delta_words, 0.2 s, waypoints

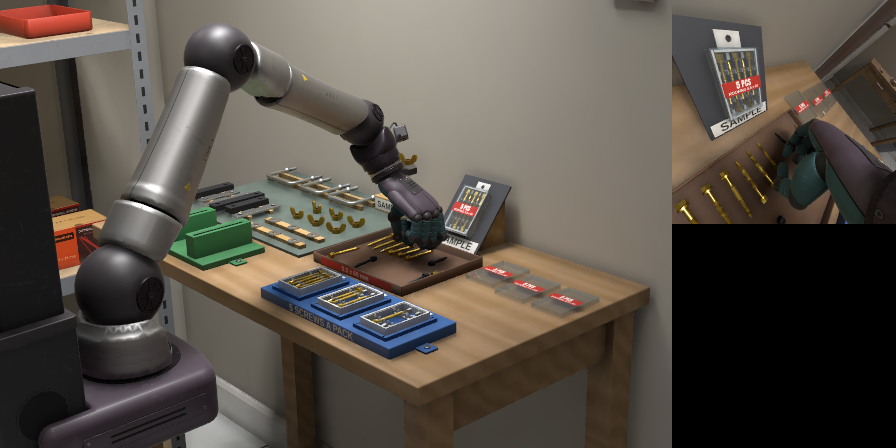R 109 631 1706, -9 99 6, 86 11 -50, 1, tips 17 35 107, 18 59 108, 7 43 74, -10 40 66, -21 39 59. Base. Camera 653, -1 32 95, 100 4 0

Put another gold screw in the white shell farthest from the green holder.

R left 8 down 1 away 4 tipaway 1 cw 18 tipleft 1 close 1t500500500i500500500m500500500r500500500l500501499 B500500500
